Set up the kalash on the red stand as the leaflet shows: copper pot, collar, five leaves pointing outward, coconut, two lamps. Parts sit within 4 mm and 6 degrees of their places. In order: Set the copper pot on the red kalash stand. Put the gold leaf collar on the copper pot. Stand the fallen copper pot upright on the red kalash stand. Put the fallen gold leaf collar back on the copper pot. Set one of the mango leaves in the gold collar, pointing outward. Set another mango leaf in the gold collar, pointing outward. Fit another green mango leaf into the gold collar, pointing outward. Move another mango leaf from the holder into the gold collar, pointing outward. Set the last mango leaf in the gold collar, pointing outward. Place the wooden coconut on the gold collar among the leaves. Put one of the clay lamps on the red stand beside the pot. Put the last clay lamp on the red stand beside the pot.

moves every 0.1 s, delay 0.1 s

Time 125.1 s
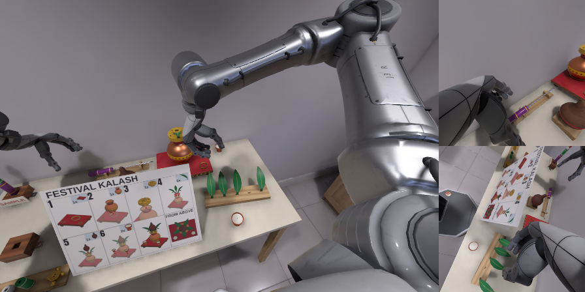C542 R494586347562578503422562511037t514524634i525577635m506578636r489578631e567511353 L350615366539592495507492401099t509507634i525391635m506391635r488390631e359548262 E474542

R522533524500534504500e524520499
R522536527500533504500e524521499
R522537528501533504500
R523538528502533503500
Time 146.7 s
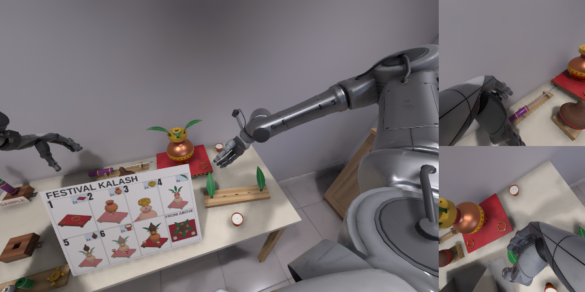C542 R497624367424542451509582557037t514524634i525578635m507578636r489578631e599530344 L350615366539592495507492401099t509507634i525391635m506391635r488390631e359548262 E474542

R505531488501493507500
R502516494500497502500
R501505497500499500500
hold
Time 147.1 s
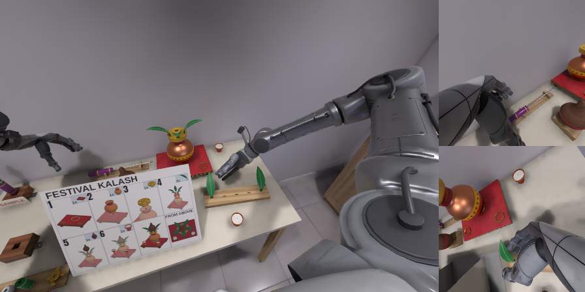C542 R499635362426536443496582558037t514524634i525578635m507578636r489578631e600540344 L350615366539592495507492401099t509507634i525391635m506391635r488390631e359548262 E474542

hold
R500512499
R499525499
R493528498498500500500e482519512
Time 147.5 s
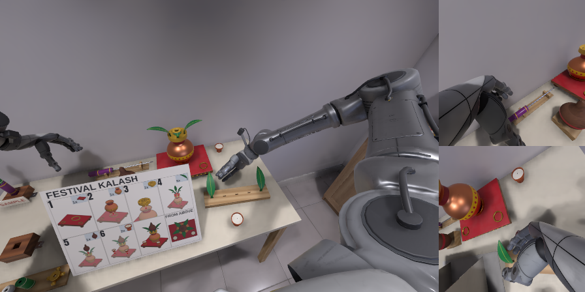C542 R499639363426536443496582558037t514524634i525578635m507578636r489578631e600541345 L350615366539592495507492401099t509507634i525391635m506391635r488390631e359548262 E474542

R486523497497501500500t501503500i500498500m500498500r500498500e480517513
R480513496497501500500t501507500i500495500m500494500r500494500
R479503495497500500500t502510500i500492500m500491500r500491500
R486498497t502511500i500490500m500489500r500490500
